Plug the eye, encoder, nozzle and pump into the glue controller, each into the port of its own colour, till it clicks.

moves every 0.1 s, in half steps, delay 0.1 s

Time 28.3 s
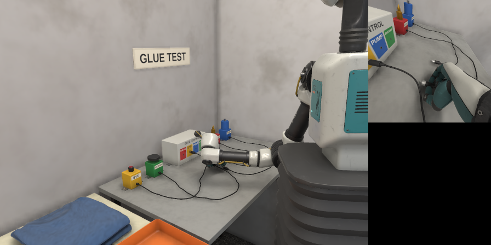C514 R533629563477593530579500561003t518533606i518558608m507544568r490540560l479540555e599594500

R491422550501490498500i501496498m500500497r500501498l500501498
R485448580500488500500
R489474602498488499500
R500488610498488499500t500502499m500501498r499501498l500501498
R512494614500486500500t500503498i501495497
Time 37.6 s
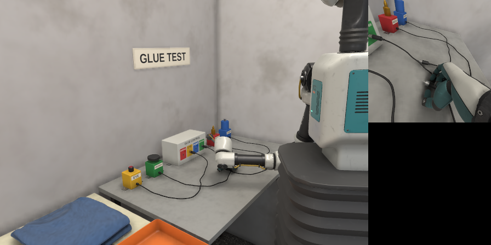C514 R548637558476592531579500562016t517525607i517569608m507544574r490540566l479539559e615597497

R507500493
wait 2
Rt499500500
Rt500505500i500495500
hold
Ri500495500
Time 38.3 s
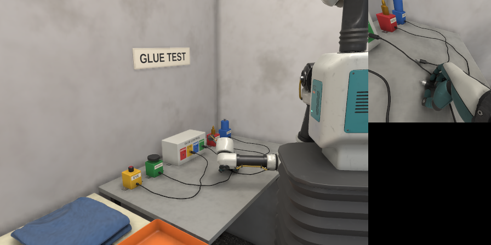C514 R549637558476592531579500562013t518527607i518567608m507544574r490540566l479539559e616597497

Ri501495500
Rt500501500i501495500
Rt499497500i500495500
Ri500495500
Ri500495500
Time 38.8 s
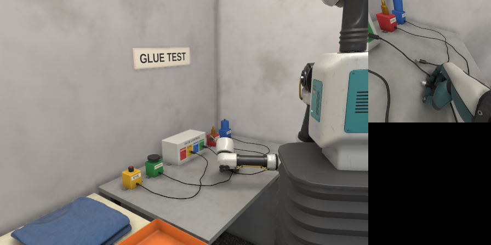C514 R549637558476592531579500562008t517529606i518560608m507544574r490540566l479539559e616597497

Rt500498500i501494500
Ri500494499
Ri500494499
Ri500495499
Rt500503499i500498498
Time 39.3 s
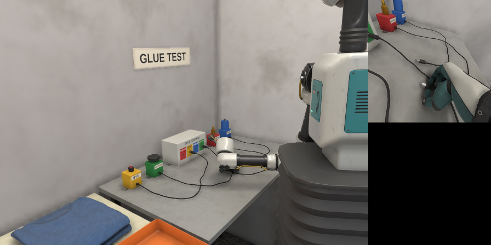C514 R549637558476592531579500562007t517526606i519553608m507544574r490540566l479539559e616597497

Rt500507498i501495496m500500498r500501498l501501498
Rt501511497i502492495m500500497r500500497
Rt501509497i502491495l501501497
R498490499t501509496i502489494m500500497r500500497
R493474503i499488493m500500497r500500497l500500498
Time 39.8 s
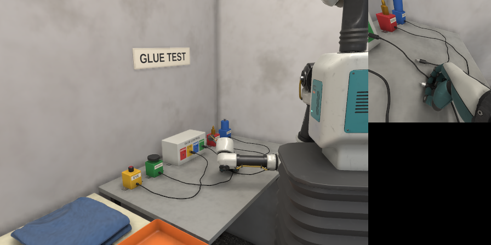C514 R549637557476592531579500561002t518532607i522554609m507544571r491540563l479540557e616597497

R479452512502496501500t501508495i500487493m500500497l500500498
R463430521500494500500t501509495m500500497r499500497l500500498
R446422528500490500500
R429426531500490500500i503486492m500500497r500501497l500501498
R415448530498488499500
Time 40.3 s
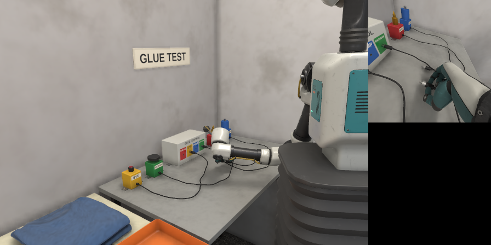C514 R539623562475592529576500566002t518532607i518555610m507544567r490540559l479540554e605595503

R403470529498488499500m500500497r500501498l500501498
R397488528500488500500
R395494526500488500500
R408506523500488500500m500501499r500501499l500501499
R427522520
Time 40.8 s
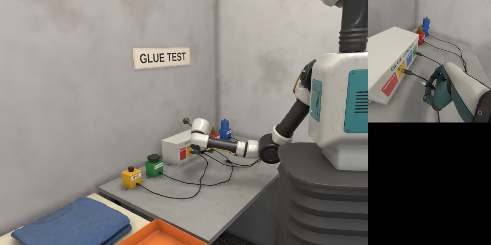C514 R514618570473593525568500573002t518532607i518555610m507544563r490541557l478541552e580586504

R454534516502496501500
R476534510
R492524504
hold
hold
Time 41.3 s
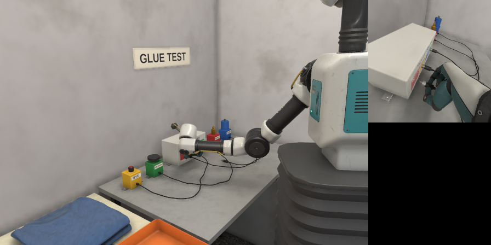C514 R504625574473593525566500575003t518532607i518555610m507545563r490542556l478542551e573582503

R505498496500498500500
hold
R504496498500500500500
hold
R503496500
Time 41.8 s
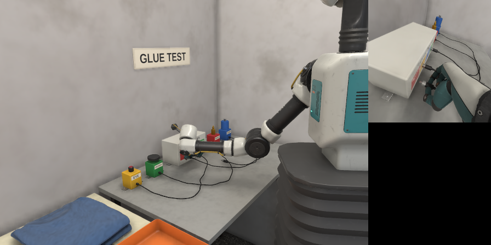C514 R504626574472593525566500575003t518532607i518555610m507545563r490542556l478542551e573583503

R499494504500498500500
R496492509498498499500
R493492510498498499500
R493494507
R494496505
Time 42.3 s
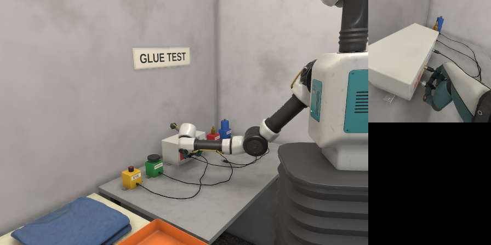C514 R503625576473593523565500576003t518532607i518555610m507545563r490542556l478542551e571580505

R494494505
hold
hold
hold
R499496502t502511494i504484490r499501500
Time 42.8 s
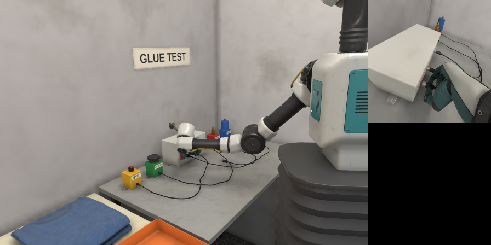C514 R502625577473593523565500576003t517532607i518555610m507545563r490542556l478542551e569579505

R495494504t503517489i505479484m500500501
R492494504t503519488i505477483
R489494505
R489494505m500500499
R490494503
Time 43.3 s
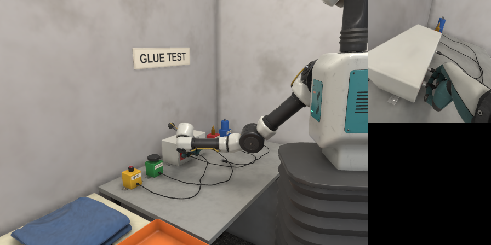C514 R500625578473593523565500576002t516533607i519555609m507545564r490543556l478542551e567577505

hold
hold
hold
R497494500
R501494498
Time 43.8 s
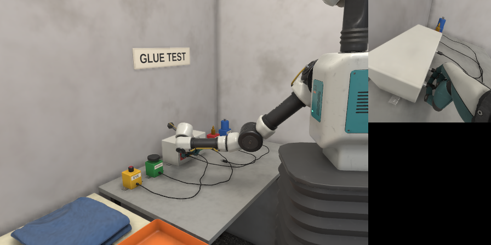C514 R500625578473593524565500576002t516533607i519555610m507545562r490543556l478542551e567577505

R505494496
R507494493
hold
hold
hold
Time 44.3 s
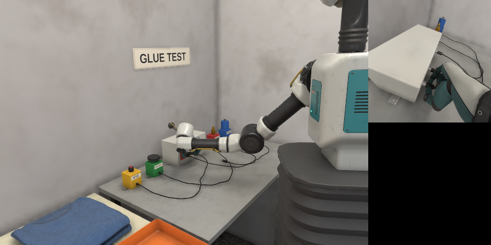C514 R500625578473593523565500576002t518533607i519555610m507545562r490543556l478542551e569578505

hold
Rt502515491i503482488
Rt501505498i501493497
Rt500499500i500501500
Rt500497500i500503500
Rt500495499i500504499
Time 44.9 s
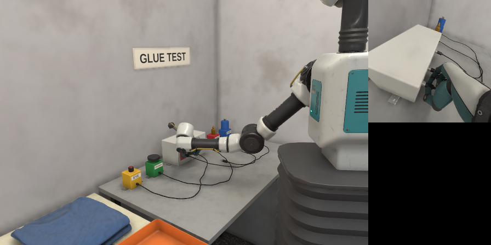C514 R501625577473593523565500576004t518532608i519557611m507545562r490543556l478542551e569579505

Rt498489499i498514497m500499505r500499502l501498502
Rt499491500i498513497m500499506r500498506l500499503
Rt499498499i498508498m499501507r500499504l501498505
R505494496m499500506r500499503l500499503
R507478493t500503499i500498500m500500505r500500502l501498503
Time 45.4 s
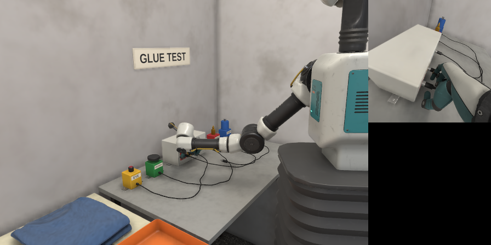C514 R501625577473593523565500576020t517523607i517570608m506544569r490541561l478540555e569579505

R517462490m500499504l501499503
R547458492r500500502
R582468495502500501500r500500502
R608482500r500500502l500500501
R615492501503500502500r500500502l500500501
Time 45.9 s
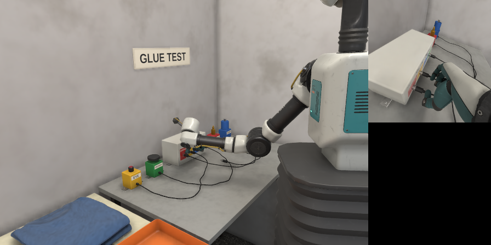C514 R512618576472593524565500576016t517525606i517568608m506543574r490541564l479539558e584587508

R616498502
R614504502502500501500
R596516502500500503500
R576530500
R550534499502500501500
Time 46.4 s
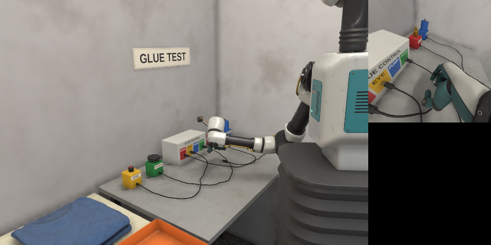C514 R539620577470592525565500576016t517525606i517568608m506543574r490541565l479539559e614589517

R530528496
R514514498
R506504499
hold
hold
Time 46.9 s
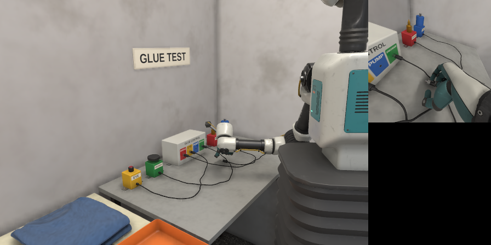C514 R544625577470592526565500576016t517525606i517568608m506543574r490541565l479539559e619589516

hold
R499514494
R495532494
R498538496
R504530501
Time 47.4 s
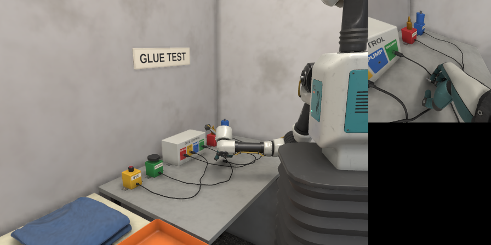C514 R543631577470592526565500576016t517525606i517568608m506543574r490541565l479539559e617591514

R517518510
R527510517
R532506518
R534512512
R528514502
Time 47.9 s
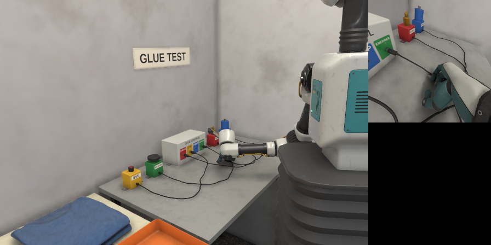C514 R548634581469592526565500576015t517525606i518567606m506543574r490541565l479539559e623589517

R523518495
R517516493i499504502
Ri498505503
Ri498506504
Ri497506505
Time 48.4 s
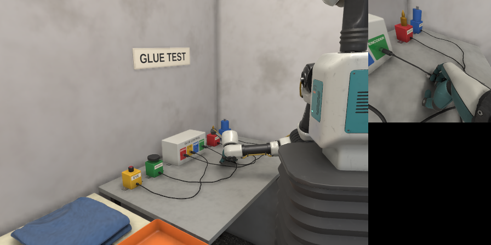C514 R550635580470591527564499577014t517525606i518565605m506543574r490541565l479539559e625589517

Ri497507505
Ri497508506
R508504496i497509506
R508486496
R506470499496504502500i497509505
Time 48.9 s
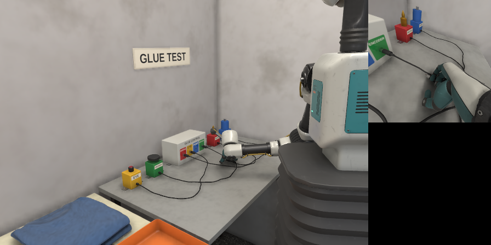C514 R551634580470592527565499576017t517525606i517570610m506543574r490541565l479539559e625588517

R500458503499508502500
R496458502499510502500i500498498
R490466503500512500500i501494496
R490478503500508500500
R497490500500504500500
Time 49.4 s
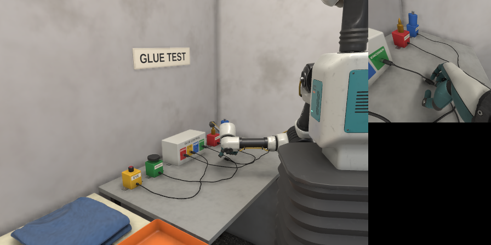C514 R549626581472592528570500571017t517525606i517570608m506543574r490541565l479539559e622587520

hold
hold
hold
R519498536500508500500
R536500574500516500500
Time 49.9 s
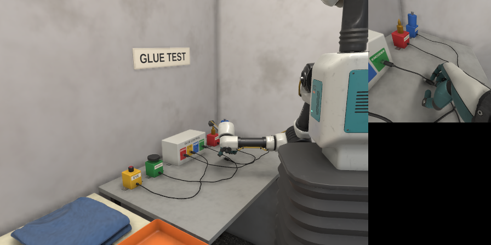C514 R550626584472592528572500570017t517525606i517569608m506543574r490541565l479539559e622586522

R545502596500518500500
R545508588500518500500
R535518562502518501500
R524526532502518501500
R508526506503512500500
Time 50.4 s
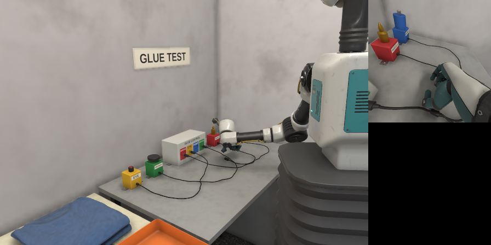C514 R559630603477592532582500557017t517525606i517569608m506543574r490541565l479539559e620579530

R491518491
R468510472
R451502458500500500500
R460498449
R481498447
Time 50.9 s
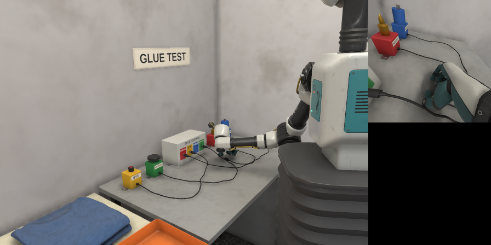C514 R551633597478592533583500555016t517525606i517569608m506543574r490541565l479539559e611585523

R509500450
R524500456
R520500472
hold
hold
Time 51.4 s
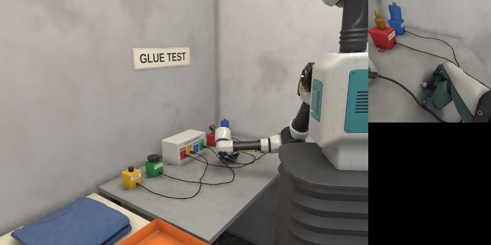C514 R554634588478592534583500555016t517525606i517569608m506543574r490541565l479539559e616587520

hold
R504496498
hold
R505500496
R505508493
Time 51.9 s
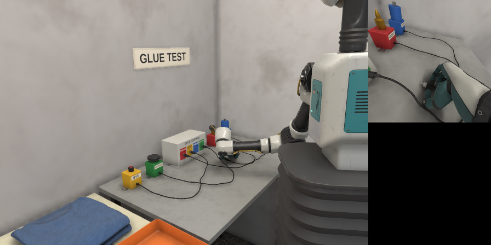C514 R554634588478592533583500555016t517525606i517569608m506543574r490541565l479539559e616587520

R506514492
R506512492
R506506495499502502500
hold
R503498500500500500500
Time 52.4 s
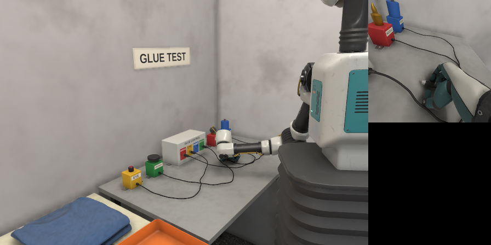C514 R554637587478592533584501555016t517525606i517569608m506543574r490541565l479539559e616588519

hold
hold
R502498497i500497499
Rt500502499i501495498m500500497r500500497l501501498
R502494497
R500476497t500504499i500495499m500500497r500500497l501500497
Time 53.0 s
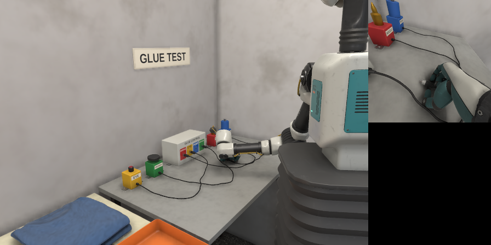C514 R554637587478592533584500555013t517526606i518566606m506543572r490541564l479539558e616588519

R497458500t501505499i501495499m500500497r500500497l500500497
R497464500t501500501i500500502m500500503r500499503l500500502
Rt500502502i500497502m500500504
Rt500502502i500497502r500500504l500500504
Rt500504500i500495500
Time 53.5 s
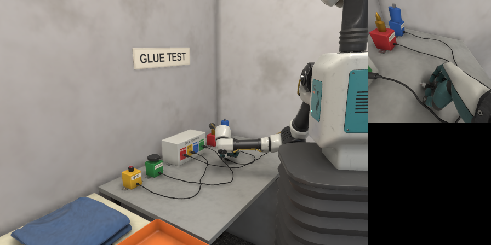C514 R553632587478592533583500555007t517530607i518561608m506543574r490540565l479539559e616587521

Rt500504500i500495500
Rt500504500i500495500
Rt500503500i501495500
Rt500503500i501495500
Rt500503500i501495499
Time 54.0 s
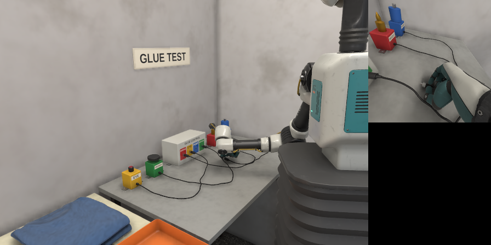C514 R553632587478592533583500555000t517536607i519554608m506543574r490540566l479539560e616587521

Rt500501500i500498499
Rt500489500i498516499
Ri498517500
hold
hold
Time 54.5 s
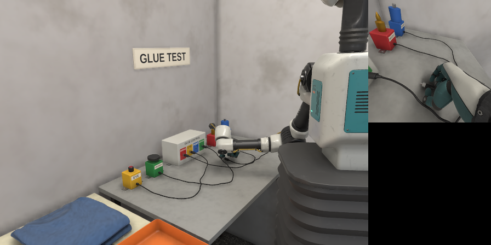C514 R553632587478592533583500555013t517527607i518567608m506543574r490540566l479539560e616587521

hold
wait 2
R505508496
R505520496
R508526496
R505520496
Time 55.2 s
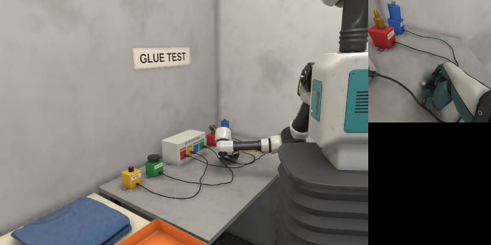C514 R554635587478592533584500555015t518526607i517568608m506543574r490540566l479539560e616588519

R505512496
R504502498
hold
Rt499500500
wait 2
Rt500505500i500495500
hold
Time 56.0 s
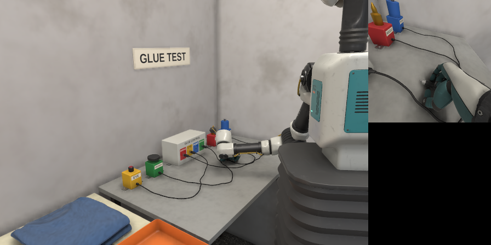C514 R554637587478592533584500555015t517526606i517568608m506543574r490540566l479539560e616588519

Ri500495500
Ri501495500
Rt500501500i501495500
Rt500502500i501495500
Rt500503500i501495500
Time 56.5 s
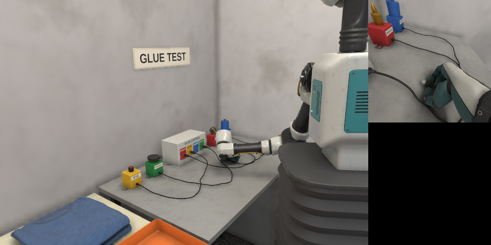C514 R554637587478592533584500555006t518531606i518560608m506543574r490540566l479539560e616588519

Rt499504500i500495500
Rt500501499i500497499l500500499
Rt501506497i501493496m500500498r500500498l500500498
Rt501510495i502490494m500500497r500500497l501500497
Rt501509496i502491495m500500497r500500497
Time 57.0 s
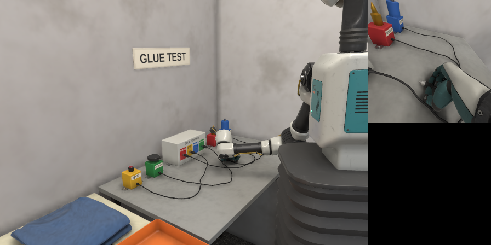C514 R554637587478592533584500555002t518533606i519557608m506543572r490540564l479539558e616588519

Rt500505498i501494498m500500497r500500497l501501497
Rt500504498i500495498m500500497r500500497
Rm500500497l500500498
Rm500500497r500500497l500500498
Rm500500497l500500498
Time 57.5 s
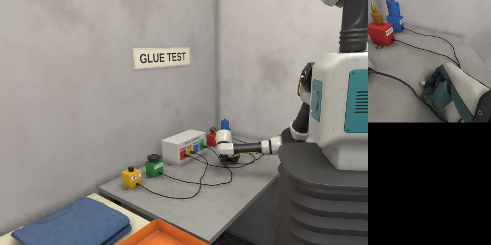C514 R554637587478592533583500555002t518533606i518557608m506543568r490540560l479540555e616588519

hold
R501488498m500501498r500501498l500501498
R498470499
R493442500500496500500
R486416502500488500500i501494497m500501499r500501499
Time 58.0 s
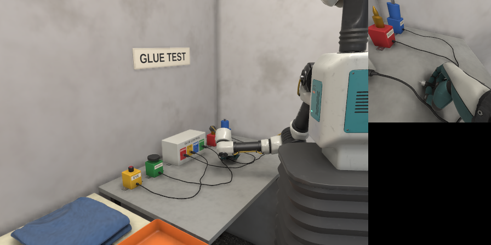C514 R553632587478592533583500556003t518533606i518558609m506544565r490541557l478541552e617587520

R465414507500482500500
R435432513501480498500
R408460518498480499500
R396482519498478499500t500505498r499501499l500501500
R403502519500480500500m500500499
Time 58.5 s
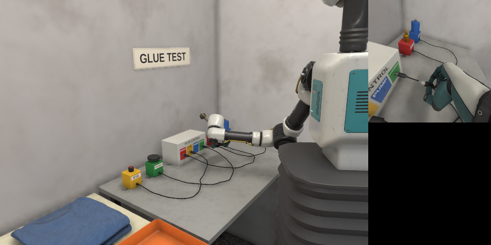C514 R535618591474592528572500569003t518533606i518557609m506545564r490542557l478541552e602584522

R422522516500484500500t500506497i501493496
R451532514500490500500t501507497i502492496l500500499
R476534510t501508496i502491495
R492524504502498501500t501509496i502490495
R500510500t501508496i501491495
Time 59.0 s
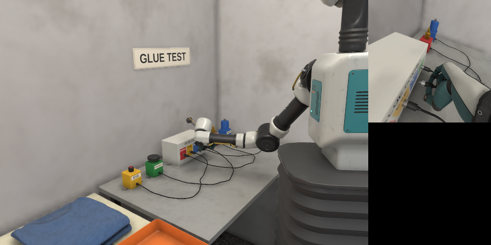C514 R522625595472593525566500575003t517534606i519557608m506545563r490542556l478542551e588583518

Rt501505498i501494497m500500499r500501499
Ri501495497r500501500
Rm500499500
Rm500500501l501500501
hold
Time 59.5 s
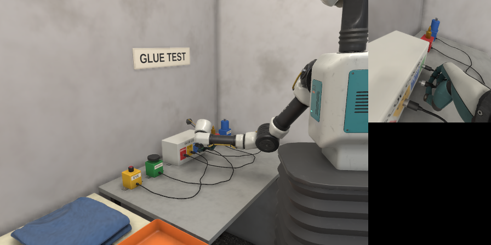C514 R522626595472592525566500575003t518533607i519558609m506545563r490543556l478542551e588583518

hold
R505496496
hold
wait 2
R500496503
R495494507
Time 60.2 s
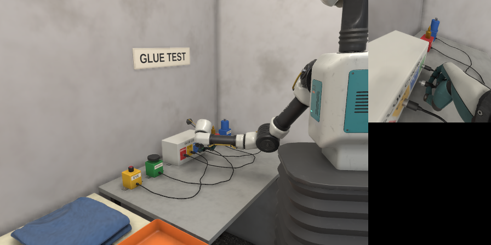C514 R522626595472593525566500575003t518533607i519558609m506545563r490543556l478542551e588583518

R491494509
R494496505
R492496504
R493496503
R496496502502502501500
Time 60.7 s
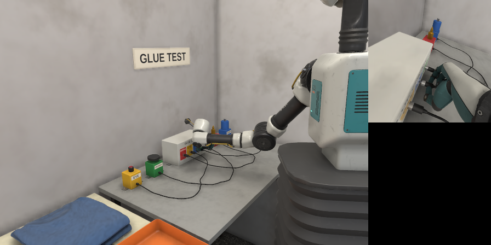C514 R520625597472593525566500575003t517534606i519558609m506545563r490543556l478542551e584581518

Ri501493497
Rt501507497i501492496
hold
Rt502508496i502491495m500500499
R498494499t503514493i503486492m500499500r500499500
R494494501t504519488i504481487
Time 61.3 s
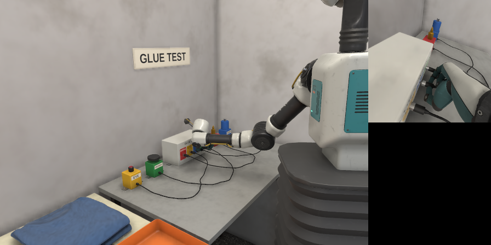C514 R520626598472592526567500574002t517534606i518557608m506545563r490543556l478542551e584580518

R493494503t504520488
R492492504i504481487m500501500r500500499
R489492505r500501499l500500499
R489492505
R493492503
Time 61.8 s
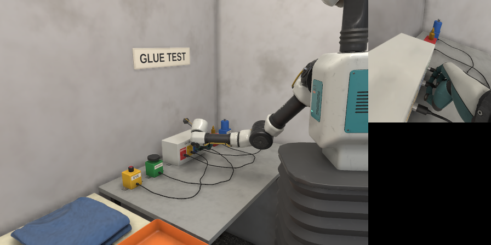C514 R518626598472593526567500574002t517535606i519557608m506545563r490543556l478542551e581579518

hold
hold
R497492500
R501492498
R505492496
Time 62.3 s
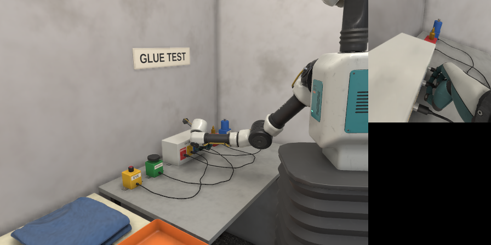C514 R518626598472592526567500574002t517535606i519557608m506545563r490543556l478542551e581579518

R506492495
R506492495
hold
hold
Rt502515491i503485491
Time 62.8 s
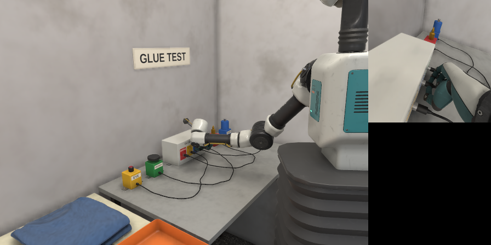C514 R518625598472592526567500574002t518535606i519557608m506545563r490543556l478542551e582580518

Rt501505498i501494498
Rt500499500i500501500
Rt500497500i500503500
Rt500495500i500505499
Rt499492500i499508499m500499505r500498503l500499504
